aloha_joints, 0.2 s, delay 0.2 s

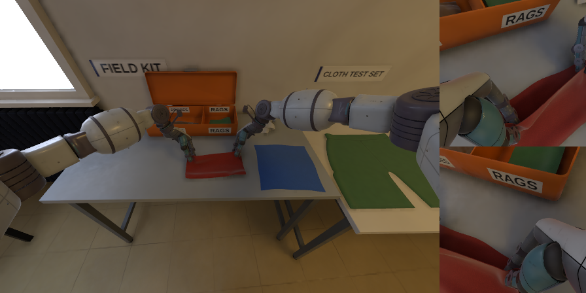R joints 110 34 -113 75 122 -56 32, 735 -84 861, -68 37 -63, 72 21 -66, 0, tips 22 54 153, 30 68 156, 6 63 155. L joints 87 43 -76 82 97 -74 38, 699 142 862, -68 -37 -63, -72 21 66, 0, tips 21 -51 152, 30 -69 155, 6 -64 154. Torso joints 482. Base. Head 0 45. Camera 196 0 1447, 71 0 -71, 0 -100 0
[1.520, 0.748, -1.335, 1.435, 1.690, -1.290, 0.667, 0.00, 0.021, -0.051, 0.152, 0.030, -0.069, 0.155, 0.006, -0.064, 0.154, 1.913, 0.588, -1.972, 1.317, 2.124, -0.983, 0.564, 0.00, 0.022, 0.054, 0.153, 0.030, 0.068, 0.156, 0.006, 0.063, 0.155, 0.482, 0.000, 0.000, 0.000, 0.001, 0.786]

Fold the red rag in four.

[1.520, 0.749, -1.335, 1.435, 1.691, -1.290, 0.666, 0.00, 0.022, -0.059, 0.150, 0.029, -0.061, 0.152, 0.006, -0.063, 0.153, 1.914, 0.592, -1.973, 1.326, 2.121, -0.980, 0.569, 0.00, 0.024, 0.077, 0.144, 0.029, 0.048, 0.148, 0.006, 0.055, 0.150, 0.482, 0.000, 0.000, 0.000, 0.001, 0.786]
